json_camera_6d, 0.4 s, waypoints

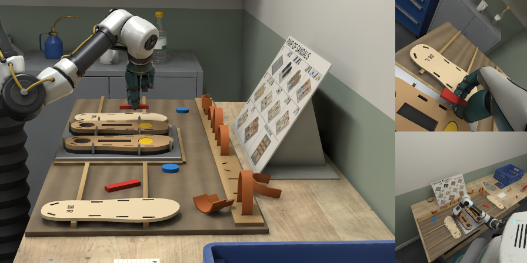R -168 -76 1746, -1 96 29, -12 -29 95, 13, tips 15 31 124, 24 59 125, 6 59 125, -10 43 56, -22 42 51. Base. Camera 525, 3 -96 -29
{"arm": {"position": [-0.168, -0.076, 1.746], "rotation": [-0.993, 0.020, -0.119, -0.120, -0.287, 0.950], "gripper": 0.013, "thumb": [0.015, 0.031, 0.124], "index": [0.024, 0.059, 0.125], "middle": [0.006, 0.059, 0.125], "ring": [-0.010, 0.043, 0.056], "little": [-0.022, 0.042, 0.051]}, "base": [0.000, 0.000, 0.000]}

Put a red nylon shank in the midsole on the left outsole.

{"arm": {"position": [-0.210, -0.044, 1.696], "rotation": [-0.997, -0.003, -0.082, -0.077, -0.295, 0.953], "gripper": 0.000, "thumb": [0.017, 0.047, 0.119], "index": [0.022, 0.051, 0.123], "middle": [0.006, 0.052, 0.123], "ring": [-0.010, 0.043, 0.055], "little": [-0.022, 0.042, 0.051]}, "base": [0.000, 0.000, 0.000]}
